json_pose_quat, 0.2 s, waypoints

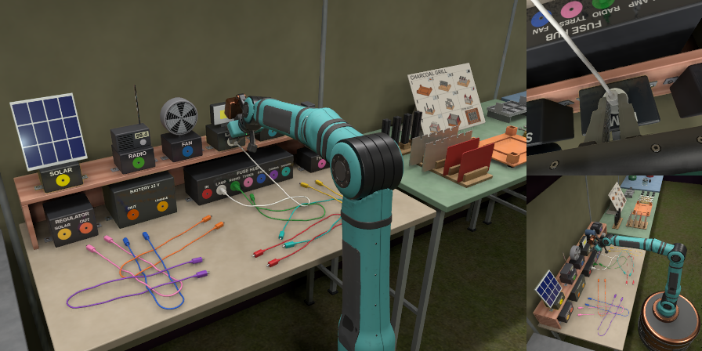R 834 117 207, 72 19 -67, -25 97 0, 12. Base. Camera -638 446 819, 86 -25 -45, -28 -96 -1
{"arm": {"position": [0.834, 0.117, 0.207], "rotation": [0.402, -0.117, 0.907, 0.053], "gripper": 0.012}, "base": [0.000, 0.000, 0.000]}

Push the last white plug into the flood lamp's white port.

{"arm": {"position": [0.834, 0.117, 0.206], "rotation": [0.401, -0.118, 0.907, 0.049], "gripper": 0.028}}
